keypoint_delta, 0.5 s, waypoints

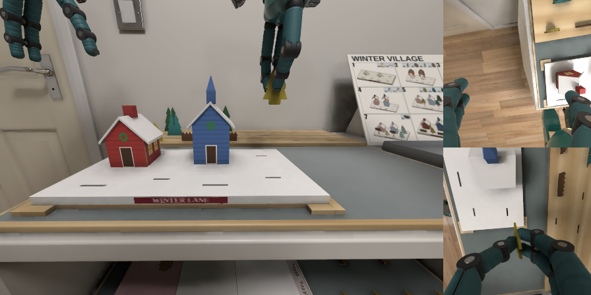R 92 -31 274, 0 100 8, 0 -8 100, 0, tips 0 -7 144, 12 7 146, -12 7 146. L -292 -89 304, 0 100 0, 98 0 -20, 126, tips 0 75 145, 12 -74 147, -12 -74 147. Base. Head 11 17. Camera 121, 0 29 96, 100 0 0

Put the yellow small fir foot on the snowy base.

R355464415500500494500500503t500526483i500477487m500477487 L500500500 B500500500
